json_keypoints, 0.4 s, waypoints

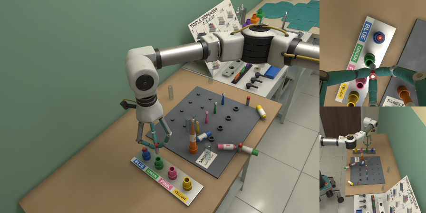R 656 -195 979, 0 0 -100, -59 -81 0, 8, tips 0 -10 198, 9 5 198, -9 5 199. Base. Camera 452 269 1610, 25 -70 -67, -96 -24 -11
{"arm": {"points": [656.0, -195.0, 1099.0, 663.9, -183.8, 979.0, 647.7, -206.2, 979.0], "thumb": [0.0, -10.2, 198.2], "index": [8.9, 5.2, 198.4], "middle": [-8.8, 5.4, 198.7]}, "base": [0.0, 0.0, 0.000]}

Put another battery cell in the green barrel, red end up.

{"arm": {"points": [656.4, -185.9, 1089.5, 665.8, -172.5, 969.5, 647.0, -198.8, 969.4], "thumb": [0.0, 6.3, 192.1], "index": [-13.1, -7.8, 187.5], "middle": [14.6, -8.1, 187.6]}}
